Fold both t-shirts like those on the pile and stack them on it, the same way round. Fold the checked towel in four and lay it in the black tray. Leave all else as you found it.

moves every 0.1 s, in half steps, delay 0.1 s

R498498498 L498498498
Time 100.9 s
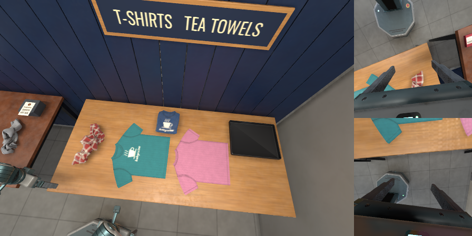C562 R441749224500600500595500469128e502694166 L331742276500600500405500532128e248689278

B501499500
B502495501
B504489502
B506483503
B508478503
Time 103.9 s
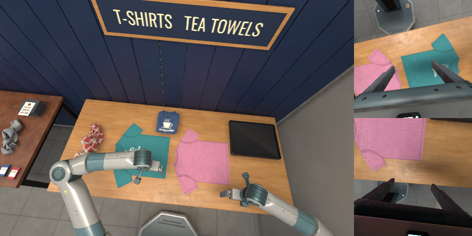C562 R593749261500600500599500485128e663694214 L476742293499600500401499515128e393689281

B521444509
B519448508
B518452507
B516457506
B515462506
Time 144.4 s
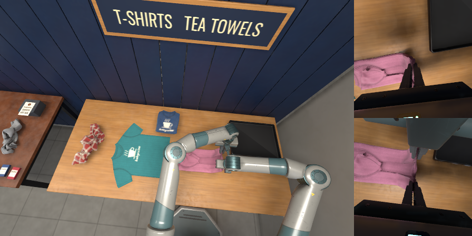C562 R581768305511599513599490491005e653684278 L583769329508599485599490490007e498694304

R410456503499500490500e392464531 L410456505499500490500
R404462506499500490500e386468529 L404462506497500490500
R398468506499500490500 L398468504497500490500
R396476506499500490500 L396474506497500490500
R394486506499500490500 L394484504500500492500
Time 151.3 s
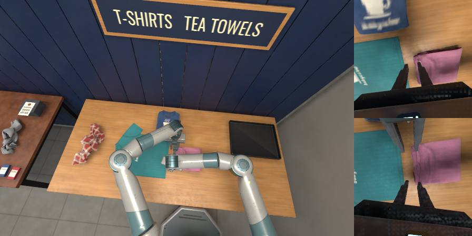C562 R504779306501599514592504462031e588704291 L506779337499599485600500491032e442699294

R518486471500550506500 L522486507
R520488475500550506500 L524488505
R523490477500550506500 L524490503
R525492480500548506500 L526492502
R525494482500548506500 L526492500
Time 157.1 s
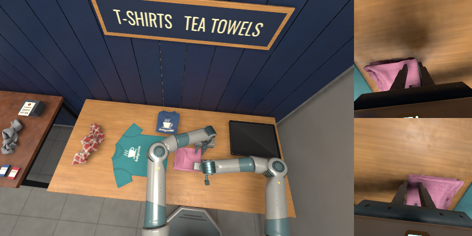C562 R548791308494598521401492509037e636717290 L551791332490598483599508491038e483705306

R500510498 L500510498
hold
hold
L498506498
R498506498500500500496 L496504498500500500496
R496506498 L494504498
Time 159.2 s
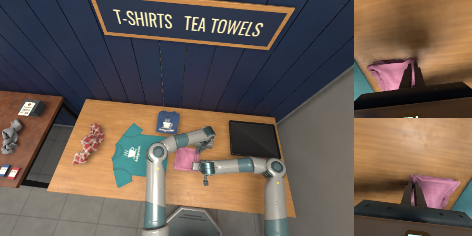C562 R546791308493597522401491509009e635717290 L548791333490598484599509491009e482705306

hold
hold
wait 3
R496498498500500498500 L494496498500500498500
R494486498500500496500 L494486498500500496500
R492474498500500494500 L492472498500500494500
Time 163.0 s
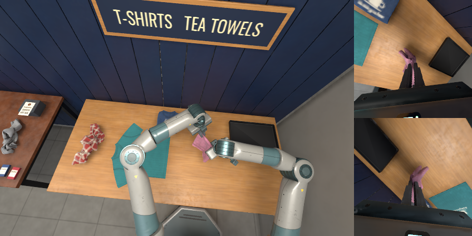C562 R563729324506595531423524442008e641681282 L548729344529596501577476558008e459674294

R549490541511458489500 L523490519511458491500
R549490543513458491500 L523490519511456491500
R547490545514458493500 L525488518514458493500
R545490547514458493500 L525490520514456493500
R545492549514456493500 L525492520514458493500
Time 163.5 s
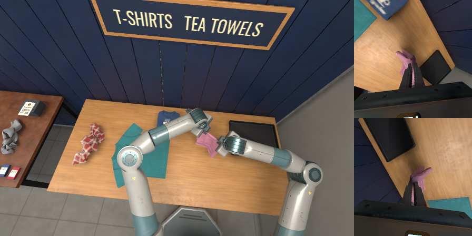C562 R573727333502592540445534424007e652684279 L553728348533593518555466576007e459670291

R543492551514456493500 L525492518514456493500
R541494554514456493500 L525492518514458493500
R541494556514458493500 L525492518514456493500e537464490
R541494556514458493500 L525494518514456493500
R540494558514458495500 L527496520514456493500
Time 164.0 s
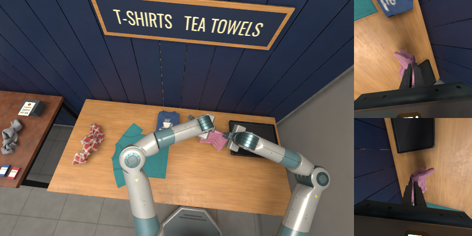C562 R581726344493588547471543415007e661689276 L558727352529589535529457585007e464663289

R537494556514460495500 L525496518514460493500
R527498540512470495500 L519496513510472495500
L508496506506484498500
hold
R498496500 L496496498
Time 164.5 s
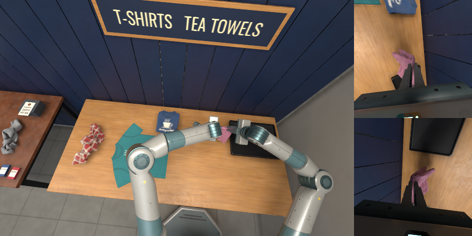C562 R587726353484585551491550414007e666693274 L563726356523585547509450586007e470659288

R498496498500500500500
hold
hold
hold
hold
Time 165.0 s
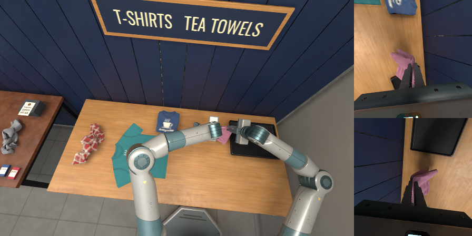C562 R587726354484584551492550414007e666693274 L563726356522585547508450586007e470659288

L496498496
hold
hold
L496498498
hold
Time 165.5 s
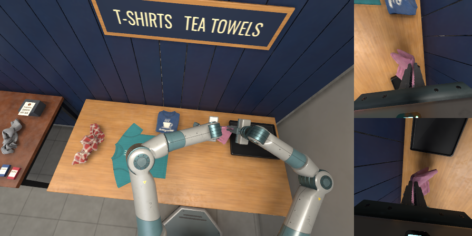C562 R587726354484584551491550414007e666693274 L562726356522585547508450586007e470659288

hold
hold
hold
hold
hold
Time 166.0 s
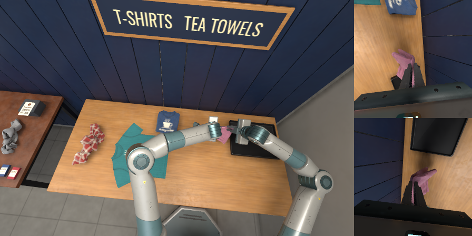C562 R587726354484584551491550414007e666693274 L562726356522585547508450586007e470659288

hold
hold
hold
hold
hold
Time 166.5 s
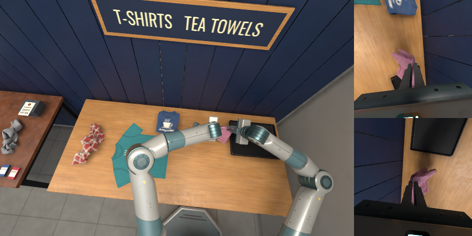C562 R587726354484584551491550414007e666693274 L562726356522585547508450586007e470659288

hold
hold
hold
hold
hold
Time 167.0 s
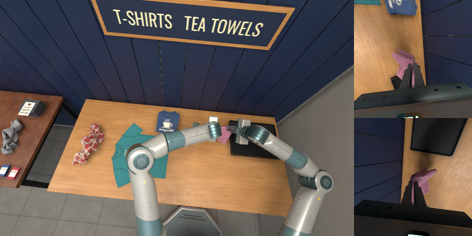C562 R587726354484584551491550414007e666693274 L562726356522585547508450586007e470659288

hold
hold
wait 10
B500504500
B500512500
B499524500
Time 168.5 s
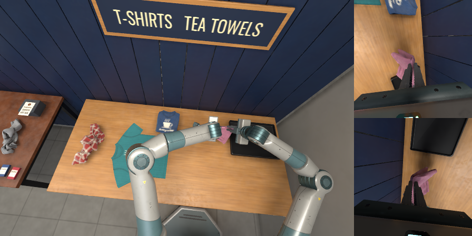C562 R587726354484584551491550414007e665693274 L562726356522585547508450586007e470659288

R492498498 B499536500
B499546500
B499555500
B498562501
B498567501
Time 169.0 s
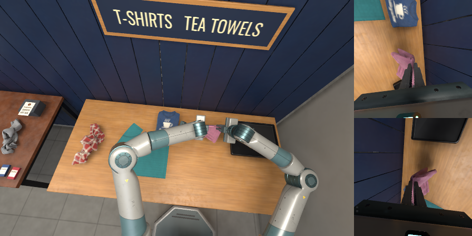C562 R568726355484584551492550414007e646693276 L543726357522585547508450586007e450659289

B498570500
B498571500
B498570500
B498566501
B498561501
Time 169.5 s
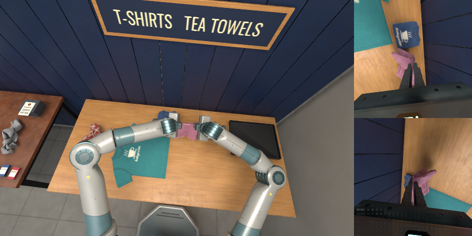C562 R529726358484584551492550414007e604693279 L504726360522585547508450586007e409659292

B498554501
B499546500
B499535500
B500524500
B500512500
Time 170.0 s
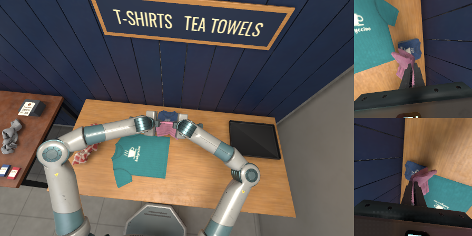C562 R504726360484585551492550414007e583693281 L479726362523585547508450586007e387659294

hold
hold
hold
hold
hold
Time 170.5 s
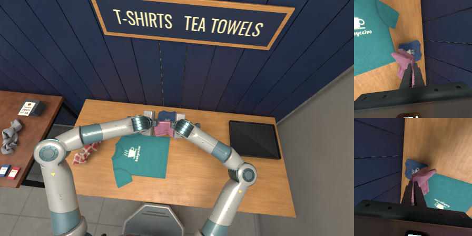C562 R504726360484584551492550414007e582693281 L479726362522585547508450586007e386659294

L498498498
hold
hold
hold
hold
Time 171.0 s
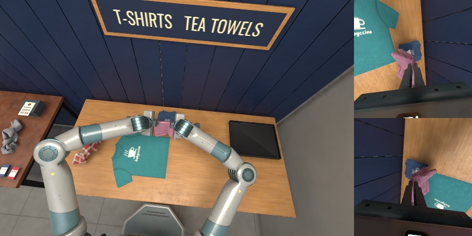C562 R503726360484584551492550414007e582693281 L478726362522585547508450586007e386659294

hold
hold
hold
hold
hold
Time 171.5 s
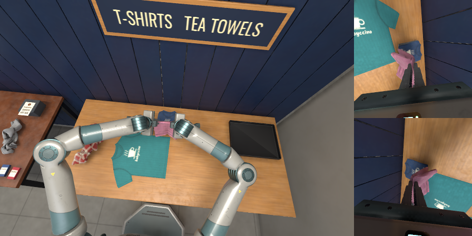C562 R503726360484584551492550414007e582693281 L478726362522585547508450586007e386659294

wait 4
R502500534504500500500 L500498534504500500500
R504500570508500500500 L502500570508500500500
R506504598510500497500 L506504600512500499500
R507506608512500497500 L507508608512500499500
R508506606514500497500 L506506606514500499500
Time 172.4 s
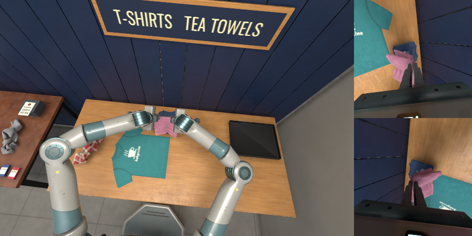C562 R504727373484583554492554416007e577695284 L479727375523583551508446584007e390663298

R508504600514500497500 L506504602514500497500
R508504596516500499500 L506504596514500497500
R506508594514500499500 L506506594514498499500
R506510592514500499500 L506510594514498499500
R508510592514500497500 L508510594514498499500
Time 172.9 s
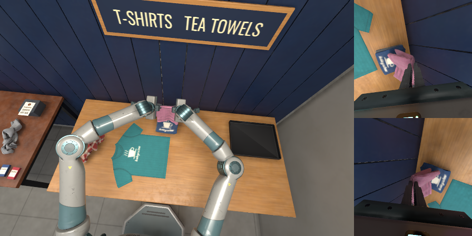C562 R505729391485578560493560420007e571697288 L481728394523579557508440580007e396670302

R508510592514500497500 L506512594514500499500
R507512590514502497500 L506514592514500499500
R505514586514502499500 L503516586514500499500
R505516580514502499500 L505518580514500497500
R506518568514500499500 L504518566514500497500
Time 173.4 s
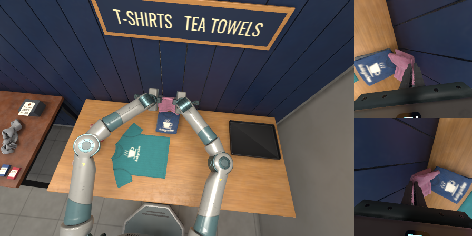C562 R507732412486573567493567426007e558702294 L482732414524574563507434574007e408682307

R505520554512500497500 L503520554514500499500
R502522538510500497500 L502522538
R504524526 L502526526
R501528518 L501526518
R501532514 L501530512
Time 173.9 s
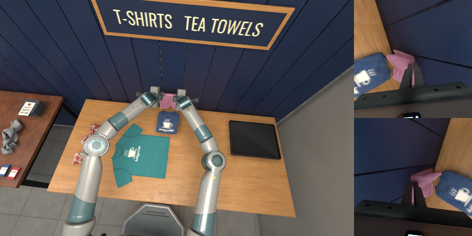C562 R508737420486570571494570429007e553705296 L483737423524570567507430571007e414690309

R500534508 L499534510
R500534504 L498534506
R500524500 L498526502
hold
hold
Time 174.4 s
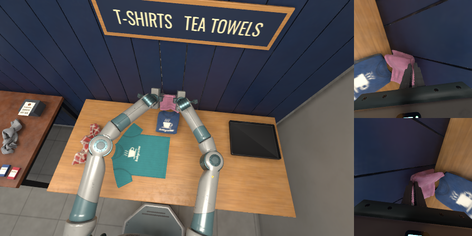C562 R508743422486569571493571430007e552709297 L483743425524570567507430571007e416694310

R500498496 L498498494
hold
hold
hold
hold
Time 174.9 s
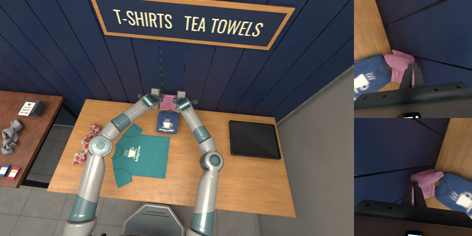C562 R508744422486569571493571430007e552709297 L483744425524570567507429570007e415694310

hold
R500496494 L498496494
hold
hold
hold
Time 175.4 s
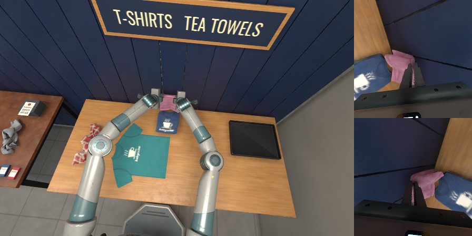C562 R508744422486569571493571430007e552709297 L483744424524570567507429570007e415694310

hold
R502502492 L500502492
R501508488 L499508486e502500500
R501514480 L499514480
R498516474 L498516474
R496516466 L496516466
R495516458 L495516458
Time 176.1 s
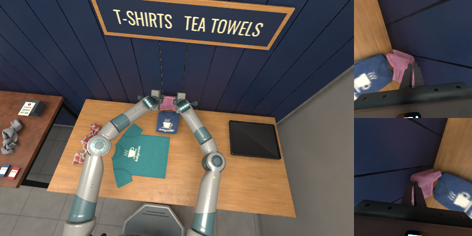C562 R508746420486569571493571430007e555710296 L483746422524570568507429570007e413692310

R495516452 L493516450
R495516446 L493516446
R495518446 L495518444
R495520446 L493518446
R495522448 L495522446
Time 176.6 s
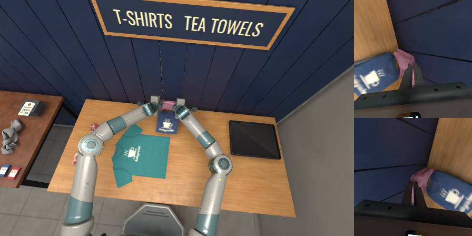C562 R507749411486569571493571430007e564712293 L482749414524569568507429570007e405687309

R495524448 L493526448e472502500
R493526448 L493526446e466516504
R495528448 L493528446e462532508
R495530446 L493530446e461544510
R495534446 L495534446e463550510
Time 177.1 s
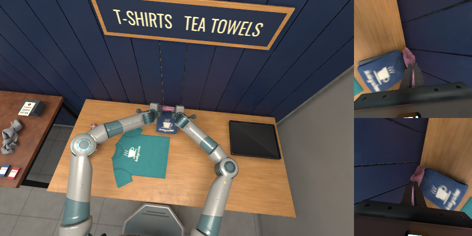C562 R506755400486569571493571430007e573716289 L481755402524569568507429570007e396687309

R495540444 L495540446e462552508
R495542446 L495542446e464558508
R493542446 L493544446e466562508
R495542448 L493542448e468570508
R495540452 L495540452e472578508
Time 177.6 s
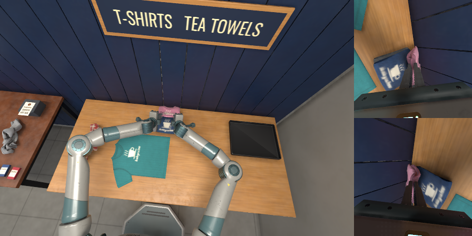C562 R505764389486569571493571430007e579721285 L480764392524570568507429570007e388698310

R495538454 L495538456e474580506
R495538458 L495536458e476580503
R496536460 L494534460e478578501
R496532462 L494532462e484572501
R496530464 L496530466e490566499
